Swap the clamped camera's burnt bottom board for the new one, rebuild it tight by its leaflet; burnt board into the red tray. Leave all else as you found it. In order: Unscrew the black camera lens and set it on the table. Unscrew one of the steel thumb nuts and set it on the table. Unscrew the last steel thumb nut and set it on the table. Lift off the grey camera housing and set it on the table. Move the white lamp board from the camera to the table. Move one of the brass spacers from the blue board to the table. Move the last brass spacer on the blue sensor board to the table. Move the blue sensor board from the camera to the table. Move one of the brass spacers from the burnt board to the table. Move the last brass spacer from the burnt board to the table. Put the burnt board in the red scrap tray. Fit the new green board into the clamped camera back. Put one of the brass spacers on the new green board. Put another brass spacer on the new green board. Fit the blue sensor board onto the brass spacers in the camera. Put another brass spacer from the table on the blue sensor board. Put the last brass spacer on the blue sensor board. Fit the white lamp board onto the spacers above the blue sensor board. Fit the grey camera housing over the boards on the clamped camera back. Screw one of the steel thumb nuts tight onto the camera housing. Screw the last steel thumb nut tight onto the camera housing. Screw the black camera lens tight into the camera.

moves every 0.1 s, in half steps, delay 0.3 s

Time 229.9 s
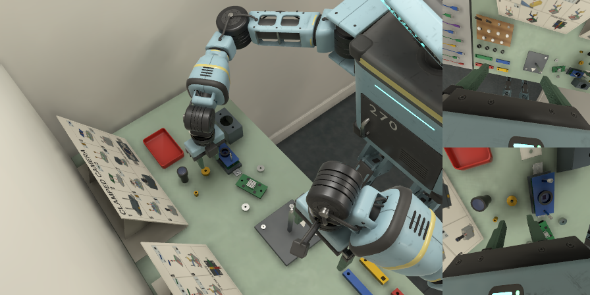C556 R471777427500600500581500559044e494708500 L531704325500600500442500581110e596682298

R516538521
R504550506e499508497
R500552500
R498544499
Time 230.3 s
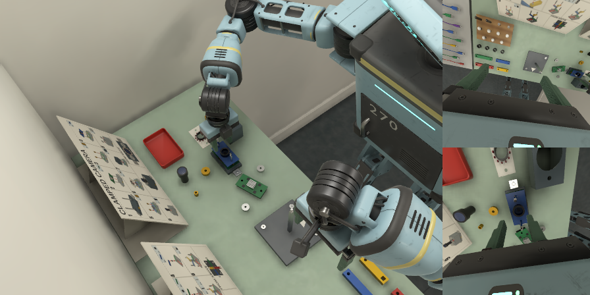C556 R478780437500600500581500559044e498708509 L532704325500600500442500581110e596682298

R500530500
R500518500
hold
R500502500
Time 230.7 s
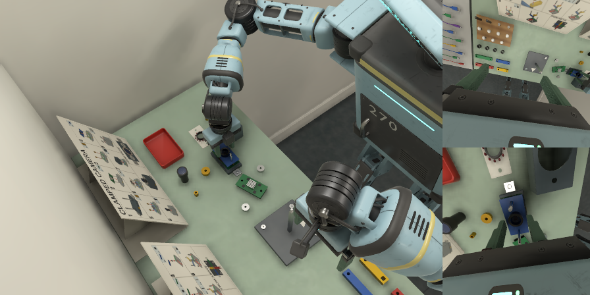C556 R478790437501600500581500559044e497710507 L531704325500600500442500581110e596682298

R500500500500500500475
hold
hold
hold
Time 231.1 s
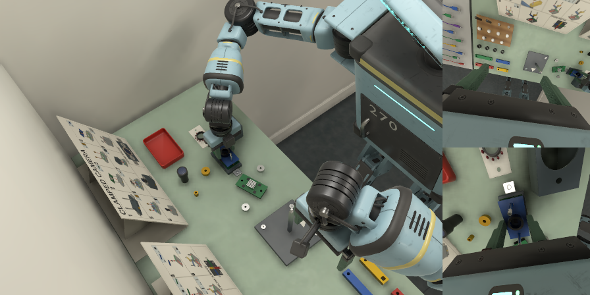C556 R478791437501600500581500559042e497711507 L531704325500600500442500581110e596682298

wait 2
R500480500
R500460500
R502440501
R501432496
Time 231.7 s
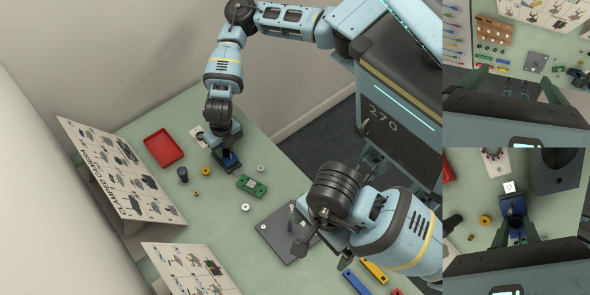C556 R478790437501600500581500559031e497710507 L531704325500600500442500581110e596682298

R499444485
R495464466
R492486438
R487504417e465504424
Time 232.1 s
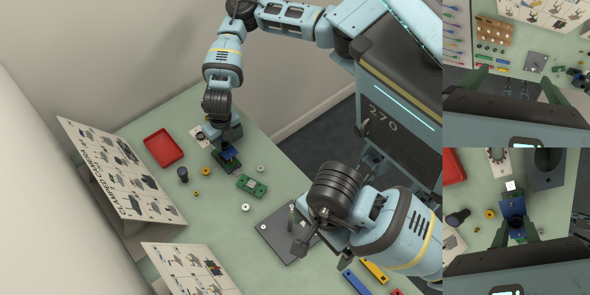C556 R477777436500600500581500559031e498707508 L531704325500600500442500581110e596682298

R487522411
R489536411
R491556423
R491566435
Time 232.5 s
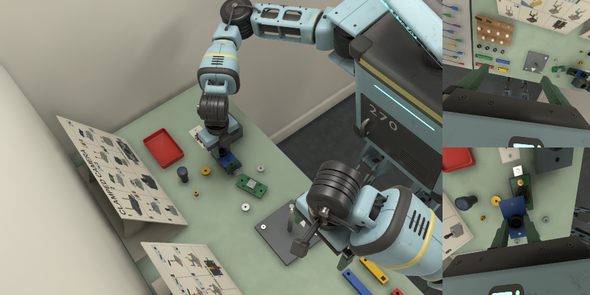C556 R475776422501600500581499559031e491708493 L531704325500600500442500581110e596682298

R493574455
R496576475
R500560489
R499542497
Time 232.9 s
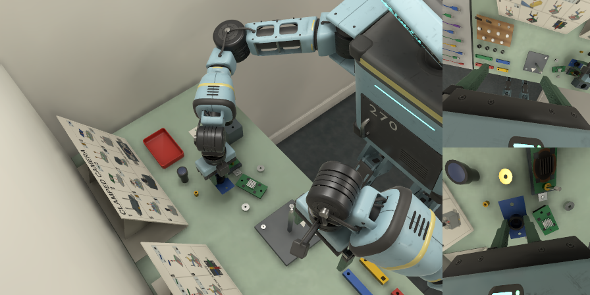C556 R473790405501600501581499559031e488716477 L531704325500600500442500581110e596682298

R499526502
R499516502
R500506500e499496497
hold
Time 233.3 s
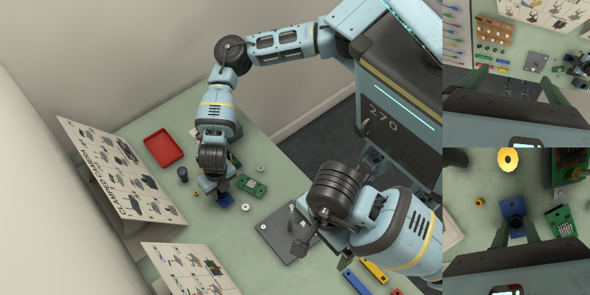C556 R473801403500600500581499559031e489721474 L531704325500600500442500581110e596682298

hold
R500502500500500500513
hold
R500500500
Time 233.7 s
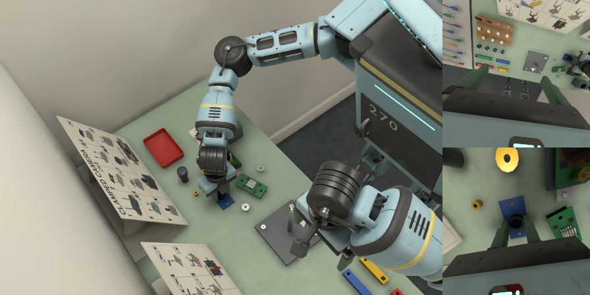C556 R473801403500600500581500559031e489720474 L532704325500600500442500581110e596682298

hold
hold
hold
R500482500
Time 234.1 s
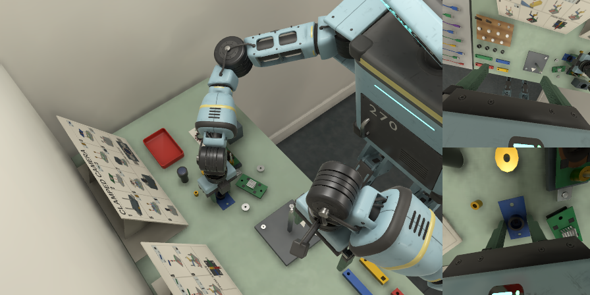C556 R473801403500600500581500559044e489720474 L531704325500600500442500581110e596682298

R499462502500500500482
R500438513
R502422530
R500420555
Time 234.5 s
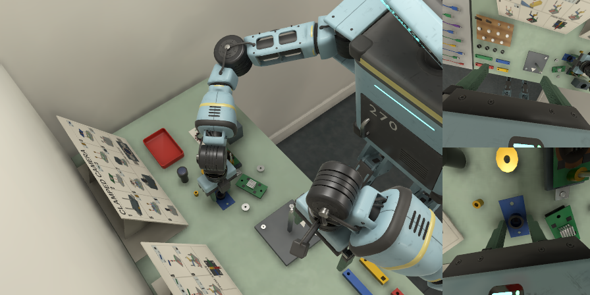C556 R473796404500600500581500559029e489719475 L531704325500600500442500581110e596682298

R499432576
R498450590
R498462597e528470590
R498476601e535474588
